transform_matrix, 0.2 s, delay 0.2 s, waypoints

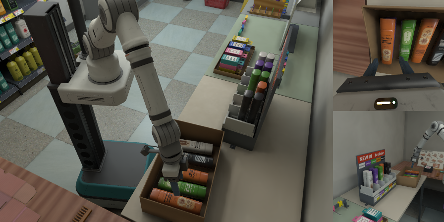R 443 -500 153, 20 -19 -96, 10 98 -18, 60. Base. Camera 456 -936 937, -8 70 -71, 99 11 -1
matrix: -0.975 0.096 0.199 0.443 0.057 0.979 -0.195 -0.500 -0.214 -0.179 -0.960 0.153; gripper: 0.060
base: 0.000 0.000 0.000

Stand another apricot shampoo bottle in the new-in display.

matrix: -0.966 0.212 0.149 0.433 0.192 0.972 -0.136 -0.511 -0.173 -0.103 -0.979 0.137
base: 0.001 0.000 0.000
